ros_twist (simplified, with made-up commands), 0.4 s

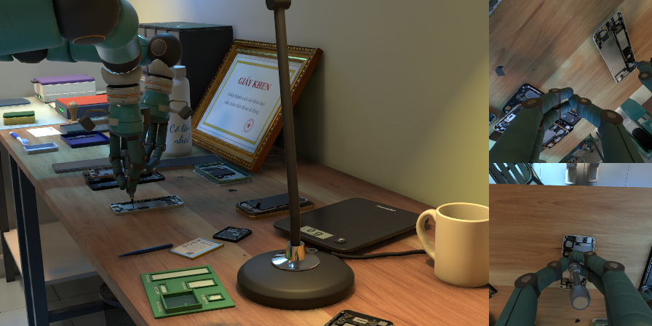R 508 -90 59, 0 0 -100, -8 100 0, 3, tips 0 -9 145, 12 9 146, -12 13 145. L 580 46 55, -29 -12 -95, -70 -65 29, 0, tips 0 6 145, 12 -4 146, -12 -3 146. Base. Camera 172 -1256 391, 43 87 -25, 90 -45 -2

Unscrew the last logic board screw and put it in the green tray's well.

right_twist: {linear: {x: 0.007, y: -0.005, z: 0.000}, angular: {x: 0.00, y: 0.01, z: 1.76}}
right_gripper: {position: 0.000}
right_thumb: {thumb_x: 0.000, thumb_y: 0.000, thumb_z: 0.000}
right_index: {index_x: 0.000, index_y: 0.000, index_z: 0.000}
right_middle: {middle_x: 0.000, middle_y: 0.000, middle_z: 0.000}
left_twist: {linear: {x: 0.000, y: 0.000, z: 0.000}, angular: {x: 0.00, y: 0.00, z: 0.00}}
left_gripper: {position: 0.000}
left_thumb: {thumb_x: 0.000, thumb_y: 0.000, thumb_z: 0.000}
left_index: {index_x: 0.000, index_y: 0.000, index_z: 0.000}
left_middle: {middle_x: 0.000, middle_y: 0.000, middle_z: 0.000}
cmd_vel: {linear: {x: 0.000, y: 0.000}, angular: {z: 0.000}}
